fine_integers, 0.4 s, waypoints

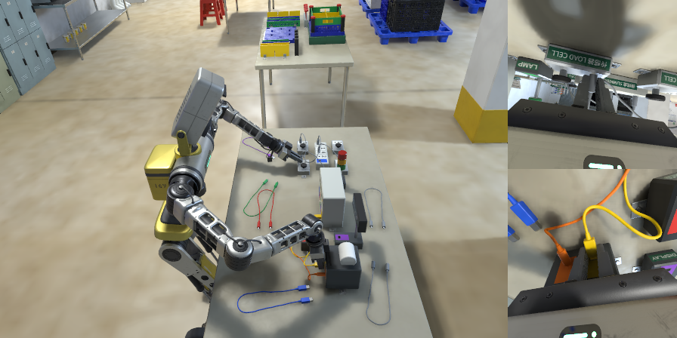R 544 -248 43, 18 -1 -98, 0 100 -1, 17. L 477 419 49, 81 0 -59, 1 100 0, 13. Base. Camera 442 -1187 1208, -10 79 -60, 99 8 -7
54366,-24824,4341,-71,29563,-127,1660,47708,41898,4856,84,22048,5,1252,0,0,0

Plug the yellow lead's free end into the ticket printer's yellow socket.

54582,-24808,4723,-57,28305,23,1304,47709,41900,4654,85,22042,14,0,-9,-4,-2
